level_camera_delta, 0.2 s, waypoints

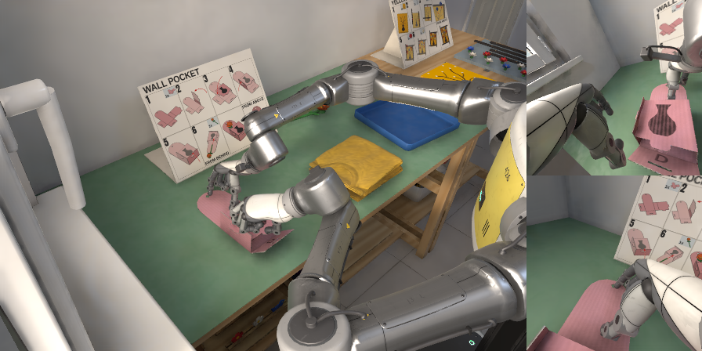R -104 840 915, -24 94 -25, -69 1 72, 49, tips 11 6 134, 16 96 136, 6 47 81, -11 43 71. L -7 746 713, -18 97 18, 98 20 -7, 32, tips 14 -17 123, 17 -83 125, 6 -47 81, -11 -43 72. Base. Camera 858, 1 64 77, 100 -2 0

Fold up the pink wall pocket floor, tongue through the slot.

R501514500502500501498t500500500i500497500m500500500r500500500 L499501500500500500499t500499500i500500500m500501499r500500500 B500500500
